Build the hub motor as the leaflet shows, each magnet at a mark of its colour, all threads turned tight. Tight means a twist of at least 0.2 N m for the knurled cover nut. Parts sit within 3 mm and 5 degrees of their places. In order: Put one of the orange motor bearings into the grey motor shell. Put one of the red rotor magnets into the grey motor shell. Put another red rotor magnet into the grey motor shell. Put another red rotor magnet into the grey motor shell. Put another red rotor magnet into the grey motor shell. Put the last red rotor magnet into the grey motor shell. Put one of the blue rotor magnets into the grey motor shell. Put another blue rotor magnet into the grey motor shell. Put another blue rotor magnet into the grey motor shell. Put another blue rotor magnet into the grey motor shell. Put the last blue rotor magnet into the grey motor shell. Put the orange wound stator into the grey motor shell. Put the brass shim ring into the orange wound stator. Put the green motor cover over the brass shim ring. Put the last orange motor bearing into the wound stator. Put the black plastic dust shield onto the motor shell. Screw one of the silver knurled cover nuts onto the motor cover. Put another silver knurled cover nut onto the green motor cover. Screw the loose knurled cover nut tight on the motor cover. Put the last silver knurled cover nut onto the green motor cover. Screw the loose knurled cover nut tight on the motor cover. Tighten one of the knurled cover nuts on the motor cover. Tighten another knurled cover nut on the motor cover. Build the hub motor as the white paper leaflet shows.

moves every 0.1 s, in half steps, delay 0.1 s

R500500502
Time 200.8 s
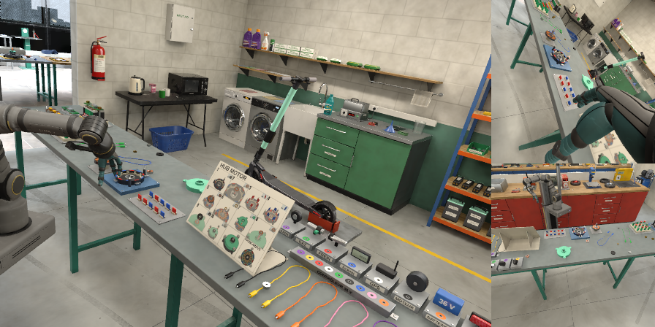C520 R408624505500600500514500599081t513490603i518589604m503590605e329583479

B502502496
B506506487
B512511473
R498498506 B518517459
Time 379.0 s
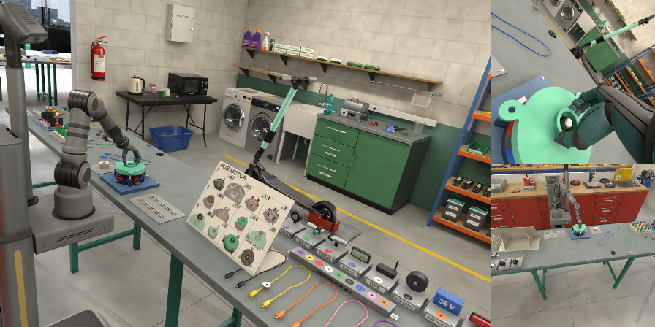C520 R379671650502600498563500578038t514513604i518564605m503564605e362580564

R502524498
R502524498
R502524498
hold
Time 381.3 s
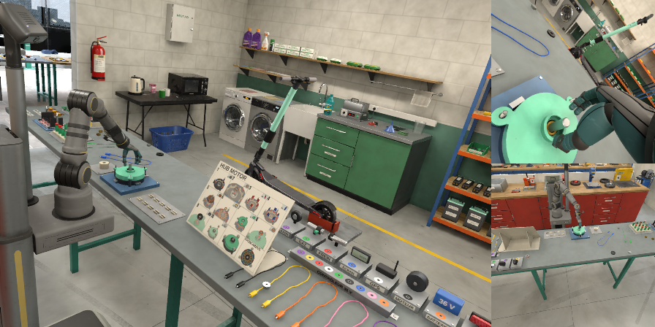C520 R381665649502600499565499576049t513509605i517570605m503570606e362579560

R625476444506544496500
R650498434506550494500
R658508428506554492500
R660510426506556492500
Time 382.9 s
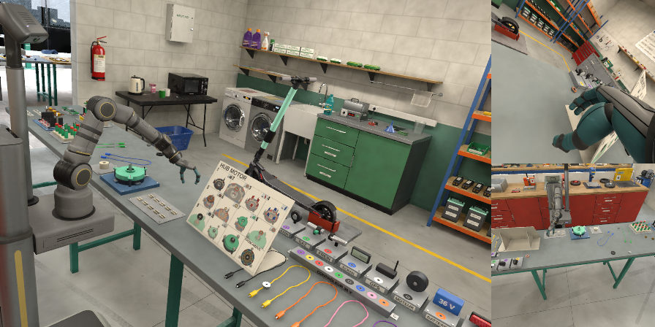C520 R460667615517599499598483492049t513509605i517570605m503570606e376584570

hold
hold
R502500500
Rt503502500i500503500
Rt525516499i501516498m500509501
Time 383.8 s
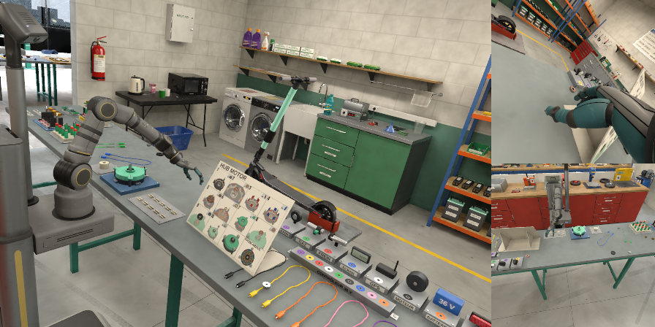C520 R460667615518598498598482491045t560549589i521606594m503606602e377585570

Rt485528480i501508493
Rt490511493i501502498m500506494
Rt496498504i501495505m500485511
Rt494490512i502485512m500436517
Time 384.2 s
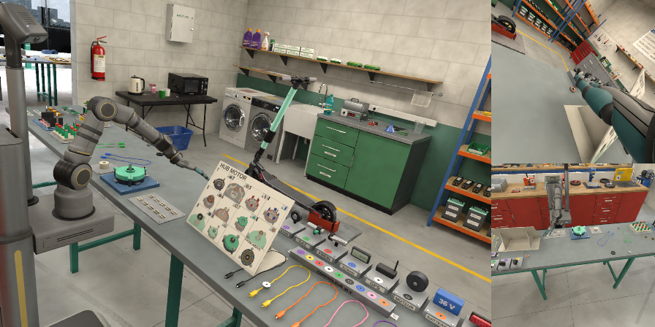C520 R460667615518598498598482491023t550586563i522617586m504627588e377585570

Rt487485515i502481513m500411486
Rt479485512i502486509m501428456
Rt481491506m500468454
Ri500497502
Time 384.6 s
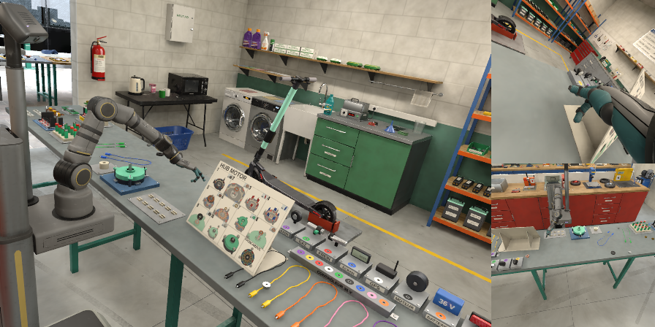C520 R460667615518598498598482491000t537572579i525598599m504534570e377585570

Rt492495500i500497502
Rt497494497i499495502m500500495
Rt499491499i500496501 B504502500
B514509500
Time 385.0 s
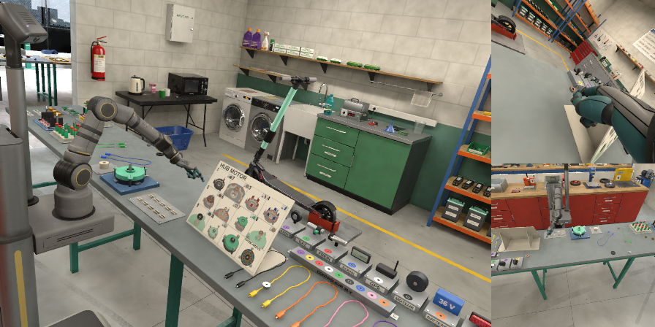C520 R460667615518598498598482491000t528570579i524594602m504533555e377585570

Rt500497500 B528518501
R502502506 B539526501
B544528501
B541526501
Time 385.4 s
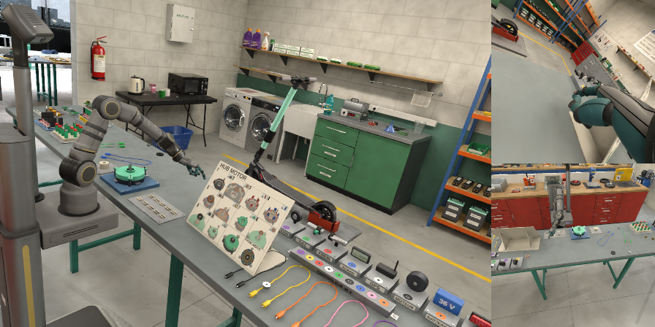C520 R463667629518598498598482491000t527566579i525592602m504533554e379585586

B530519501
B515510500
hold
hold
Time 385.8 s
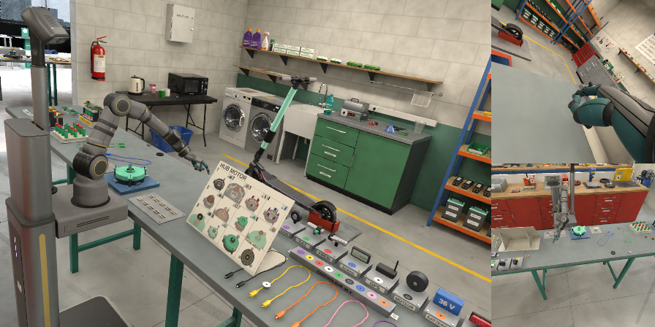C520 R465667642518598498598482491000t528566579i525592602m504533554e381584595

hold
hold
hold
hold
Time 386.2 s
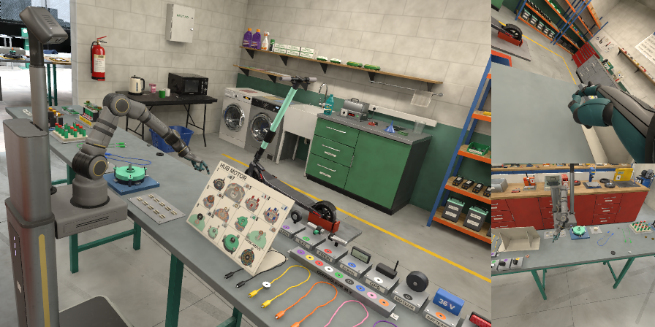C520 R465667640518598498598482491000t528566579i525592602m504533554e381584595

R525508487500508500500
R551516475500520500500
R588528458500534500500
R613536444500544500500
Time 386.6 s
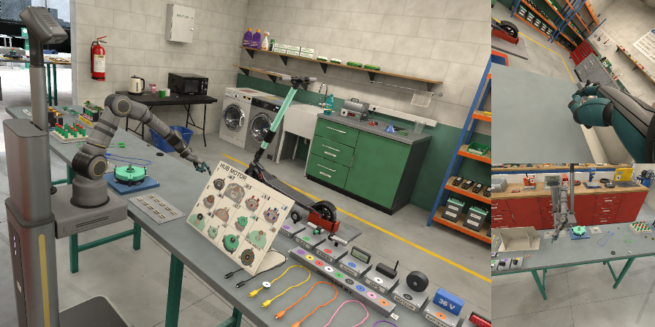C520 R470668638517598497597482484000t528566579i525592602m504533554e384587598

R632542435500548500500
R638544427500546500500
R632540427500540500500
R622536426500532500500
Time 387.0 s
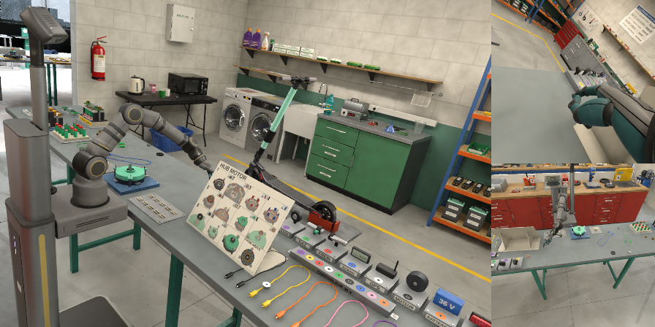C520 R490674628516599493591483461000t528566579i525592602m504533554e397597604

R612530428500522500500
R606528427500516500500
R604524425500510498500
R600524425500508498500
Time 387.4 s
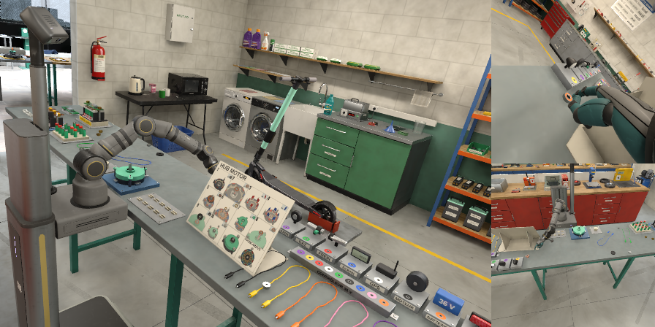C520 R506679617514599491586483452000t528566579i525592602m504533554e409607603

R590520431502506498500
R573516442
R550510461
R527506477
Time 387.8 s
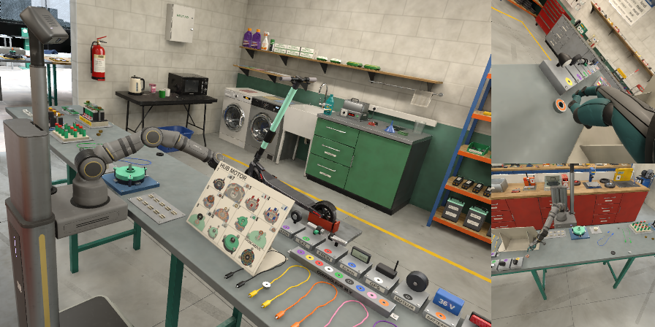C520 R519682608514599491585483449000t528566579i525592602m504533554e417616598

hold
hold
hold
hold
R500518502498502500500
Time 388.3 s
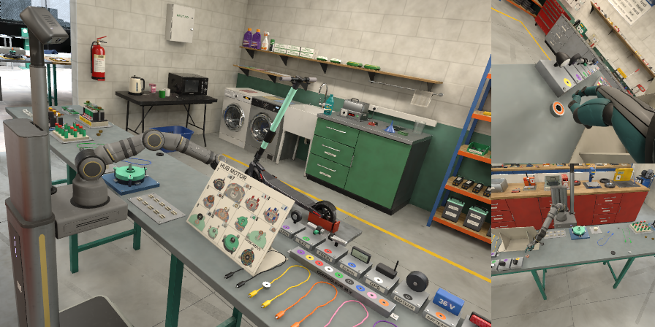C520 R520682607515599492585483449000t528566579i525592602m504533554e418617598

R498536502
R498552502
R498554502
R498548500
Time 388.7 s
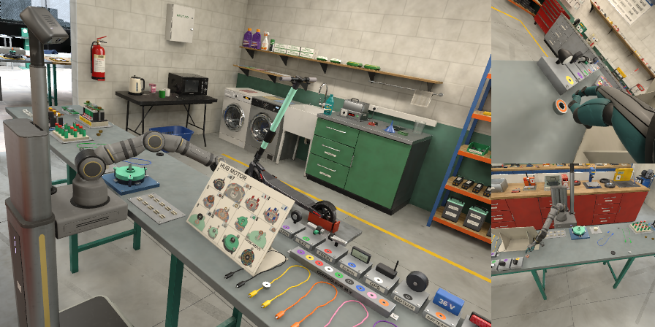C520 R520687607515598491584483449000t528566579i525592602m504533554e419620599

R500540500
R500532500
R500528500
hold
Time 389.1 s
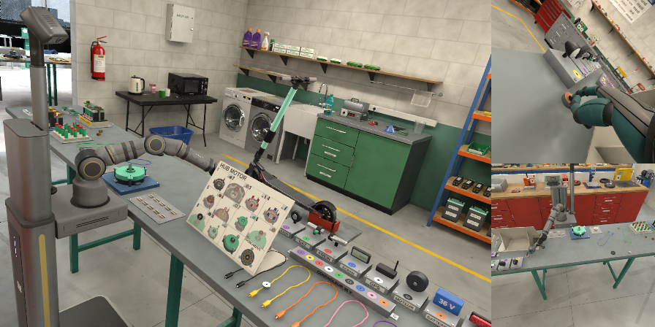C520 R520693607515598491584482449000t528566579i525592602m504533554e420624600

R500510500
hold
hold
hold
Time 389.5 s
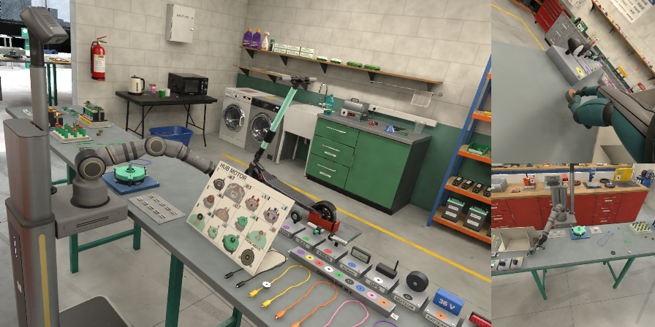C520 R520695607515598491584482449000t528566579i525592602m504533554e420624600

hold
hold
R498500500
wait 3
R494498504
R484500509
R467500518500496500500
R453500528500494500500
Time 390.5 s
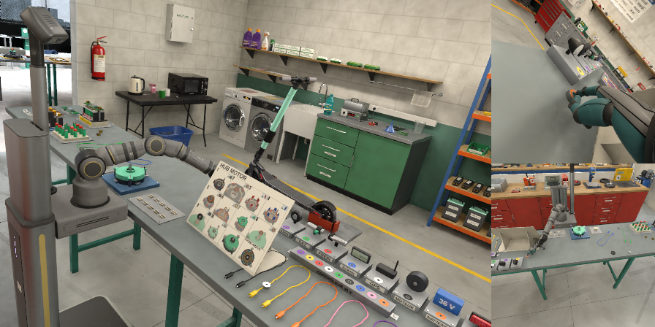C520 R518695608515598491584482449000t528566579i525593602m504533554e419623601

R440498533500492500500e463450524
R434498537500490500500
R430498538500490500500
R430500538500490500500
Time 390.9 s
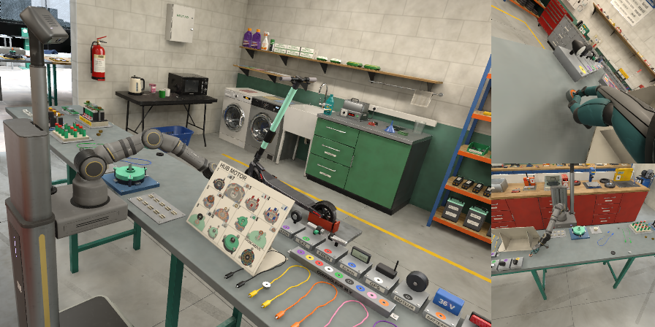C520 R510695612516598491586482452000t528566579i525593602m504533554e413615605

R430500538500490500500
R430500538500492500500
R432500539500492502500
R436500535500492502500
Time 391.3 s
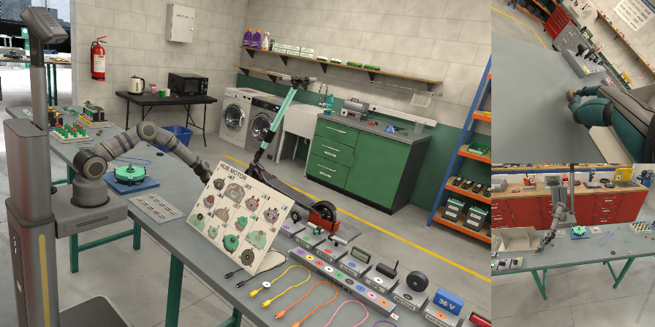C520 R499695618516598492588482457000t528566579i525593602m504533554e405610609

R448500529500492502500
R461498522
R473488515500496500500
R484474509500496500500
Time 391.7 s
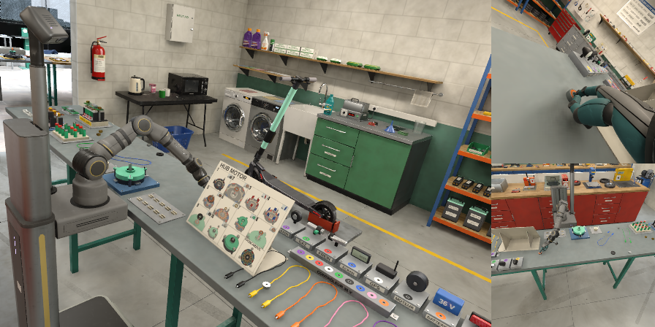C520 R492695623516598493590483460000t528566579i525593602m504533554e400607611

R498460502500492502500
R516450499502484508500
R544444492505468518500
R571440488507452524500
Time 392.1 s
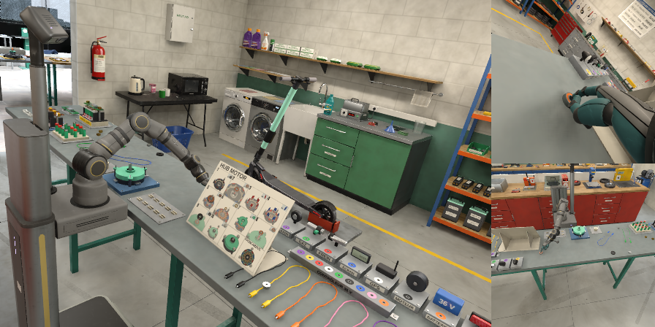C520 R491690624515599494592484464000t528566579i525593602m504533554e400603607

R579440484507446526500
R573446484507450522500
R551462489505466514500
hold
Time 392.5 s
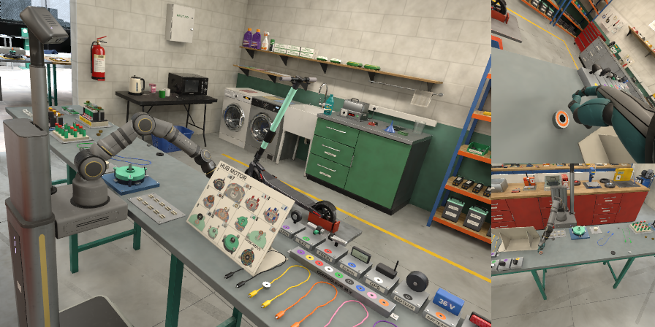C520 R501682622502600499599498489000t528566579i525593602m504533554e411601592

R512490497
hold
hold
hold
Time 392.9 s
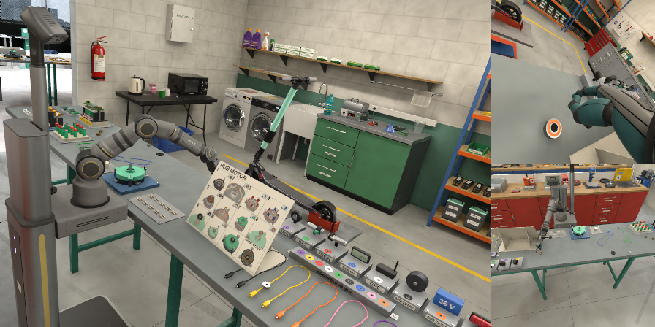C520 R504680621500600500600500494000t528566579i525593602m504533554e412601590

hold
Rt500494507i499499501m500500503
Rt497477520i496498502m500499518
Rt492448526i495497502m500522544
Rt489439519i495497502m499550547
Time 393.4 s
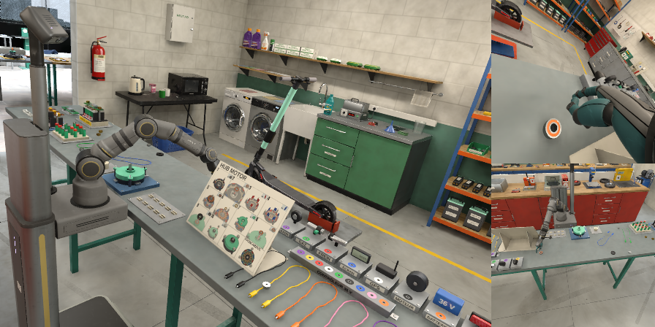C520 R504680621500600500600500494000t527553592i522592603m504531565e412601590

Rt488446506m499550531
Rt491467497m499534508
Ri499499500m500518499
Rt498493498
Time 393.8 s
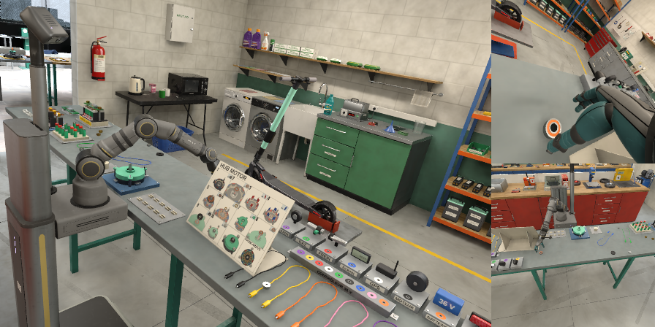C520 R504680621500600500600500494079t514494604i518589604m503582606e412601590

hold
hold
hold
R502518498500496500500t500505501i500491501m500494500
R504536498500492500500t500510501i500485501m500488500
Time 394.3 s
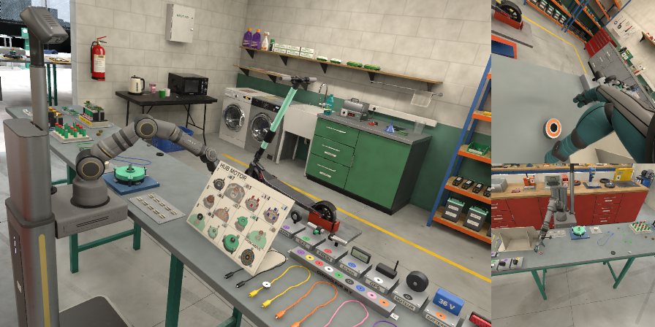C520 R504680621500600500600500494081t513489603i518589604m504589605e412601590

R504554496500490502500t500512501i500485501m500487500
R504560498500490500500t500513500i500494500m500487500
R502556498t500511500i500494500m500495500
R500546498t500505500m500495500
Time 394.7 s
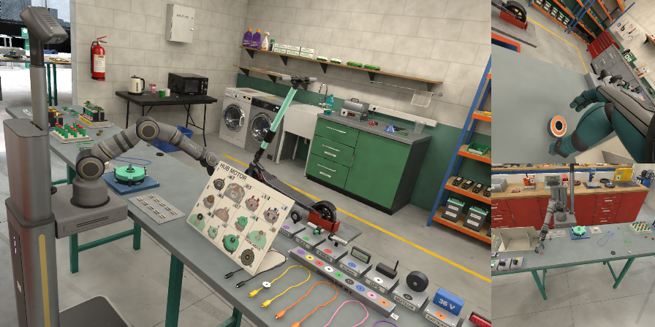C520 R504688621500600500600500499057t513504604i518573605m504574605e415605591

R500532500t500504500i500497500m500498500
R500516500500500500500t501513499i500491500m500494500
Rt500502500i500498500m500499500
Rt500498500i500501500m500499500
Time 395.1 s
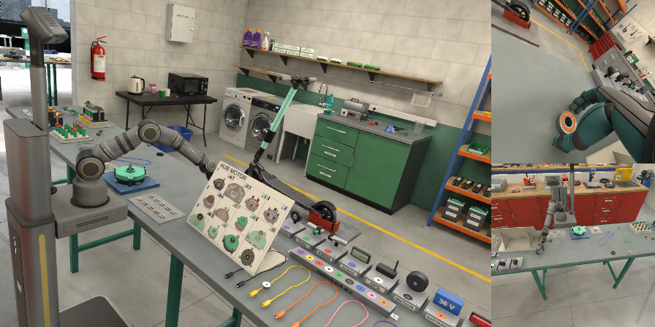C520 R504693621500600500600500500042t513513604i518566605m504570605e415607592

Ri500504500
hold
Rt500503500i500497500m500497500
Rt500506500i500495500m500495500
Ri500495500
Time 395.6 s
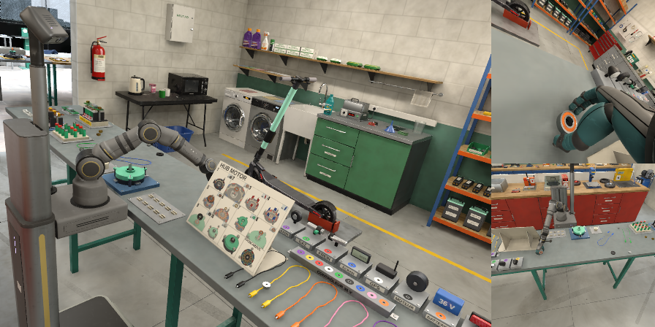C520 R504693621500600500600500499045t513511604i518567605m504568605e415607592

Rt500505500i500495500m500495500
Rt500504500i500495500m500495500
Rt500504500i500495500m500495500
Rt500504500i500495500m500495500
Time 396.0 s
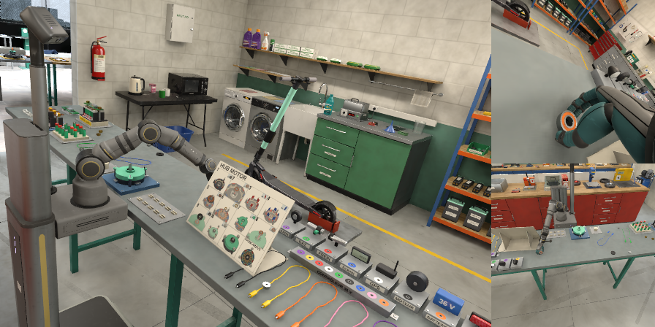C520 R504693621500600500600500499033t513516605i518561605m504562605e415607592

Rt500499500i500501500m500495500
Rt500503500i500497500m500499500
Rt501513497i500492498m500498499
Rt501522494i499487496m500496498
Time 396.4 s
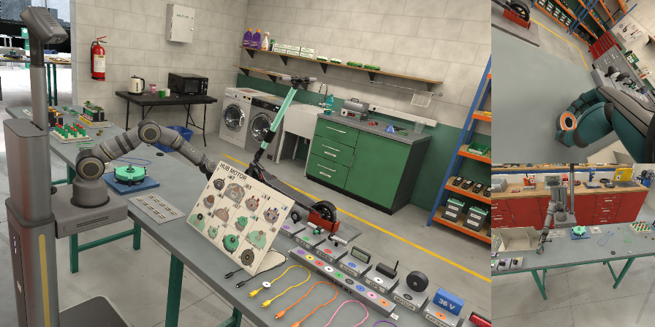C520 R504693621500600500600500499031t513516605i518560606m504559605e415607592

Rt501517496i499490497
Rt501516496i499489497m500494498
hold
hold
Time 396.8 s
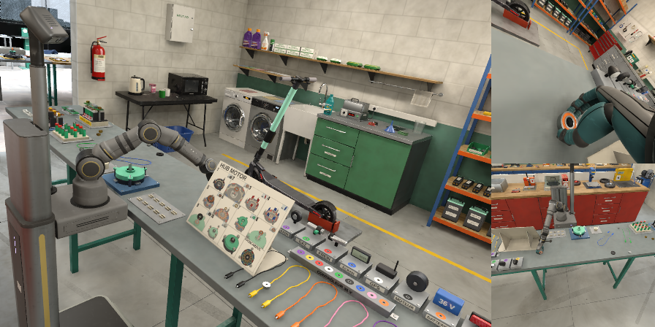C520 R504693621500600500600500499028t513519604i517559605m503560605e415607592

R500496500
R500490500
R500468500
R500442500
R502414500
R502392500
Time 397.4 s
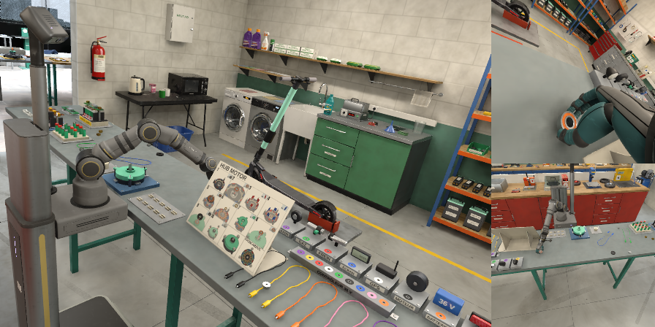C520 R504688621500600500600500499028t513519604i517559605m503560605e414604590

R500380500
R498376500
R486378505500494500500
R469384510500488500500t502518495i500487497m500493498
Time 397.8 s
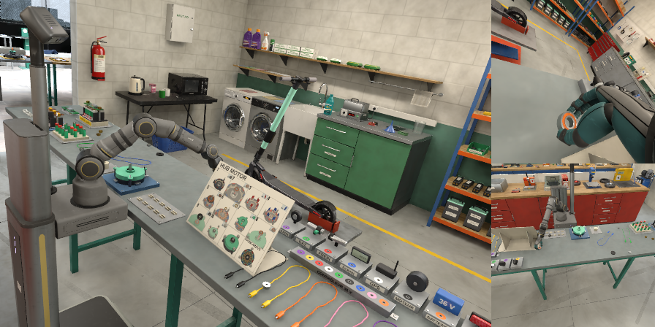C520 R504671621500600500600500499028t513519604i517559605m503560605e410598587

R435406521500476500500t502521494i500486496m500492498e446442465
R400430533500464502500t502523493i500485496
R372458541500454502500i499485496
R355478549500446500500
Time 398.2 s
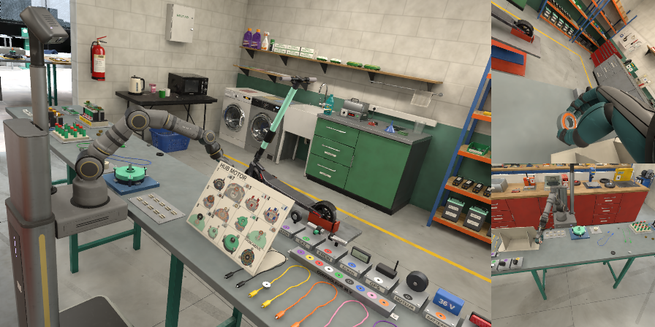C520 R495657624500600500599500512027t512519604i518558605m503559605e401588581

R347494550500444500500
R345500552498442500500
R347502550498444502500
R351502548498446502500
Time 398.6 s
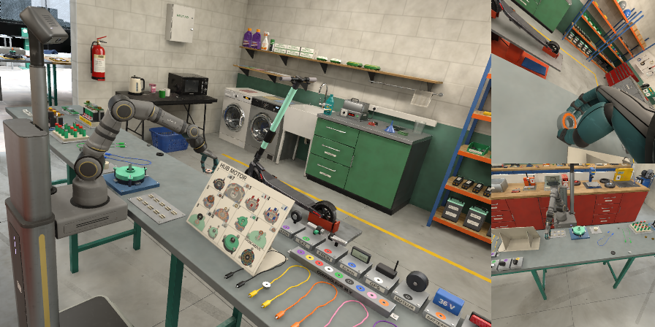C520 R472655632501600500592499539027t512519604i518559605m503559605e387581576

R372502541500452502500
R398502533500462502500
R435502523500474502500
hold
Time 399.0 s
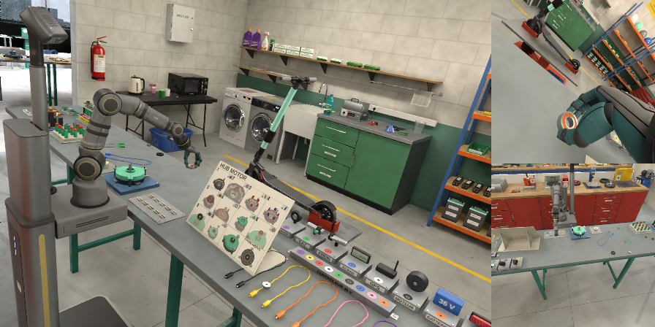C520 R453655637501600499580500560027t512519604i518559605m503559605e377578574

hold
hold
hold
hold
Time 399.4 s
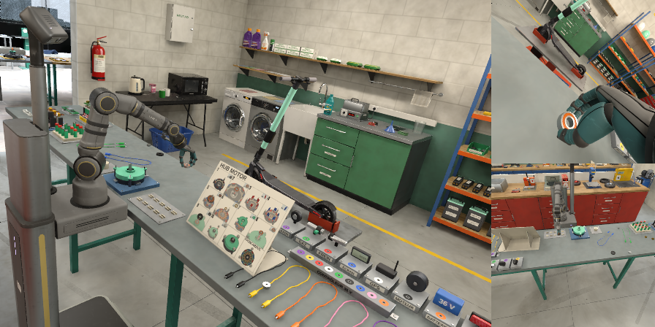C520 R450655639500600499577500563027t512519604i518559605m503559605e376578574

hold
B496505500
B491514500
B483526500
B477536500
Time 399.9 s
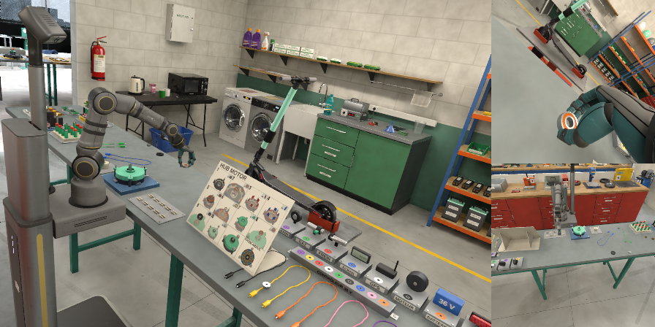C520 R445655639500600499577501563027t512519604i518559605m503559605e371578575

B471544500
B467551500
B463556500
B461559499
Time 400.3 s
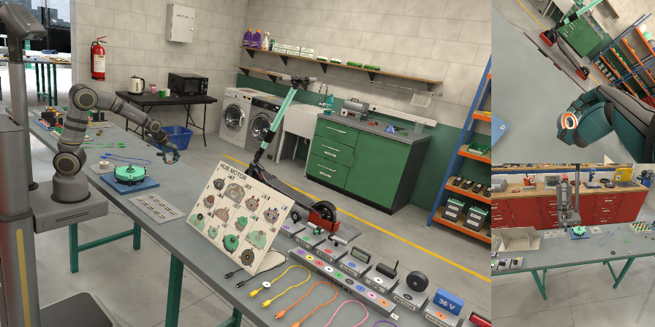C520 R422655643500600499577500563027t512519604i518559605m503559605e348578579

B461559499
B462557500
Rt503522493m501491497 B465554500
B469548500
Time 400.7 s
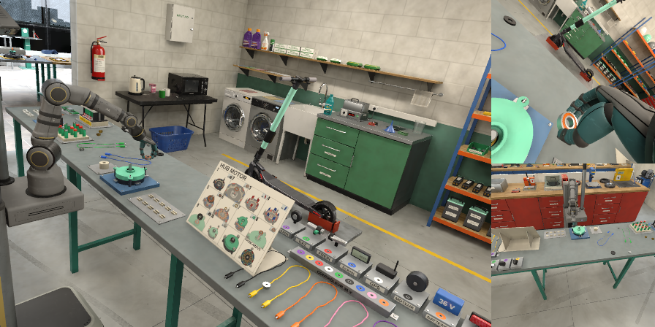C520 R395655648500600499577500563027t512519604i518559605m503559605e321578584

B474540500
B480531500
B486520500
B494510500
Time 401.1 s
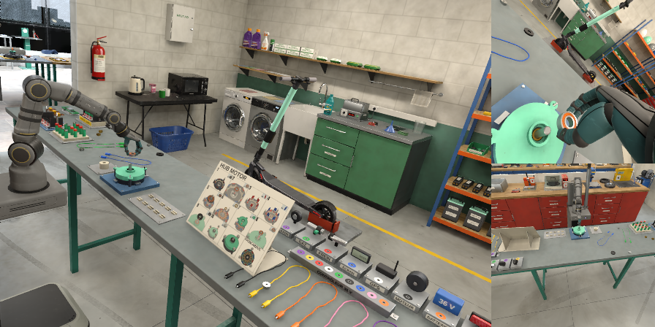C520 R379655651500600499578500563027t513519604i518559605m504559605e305578586

hold
hold
hold
hold
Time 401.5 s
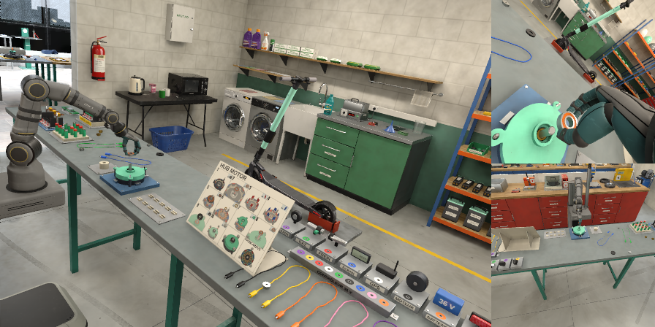C520 R379655651500600499577500563027t513519604i518559605m504559605e305578587

R500520498502500498500
R500542496504500498500
R500556494
R500558496
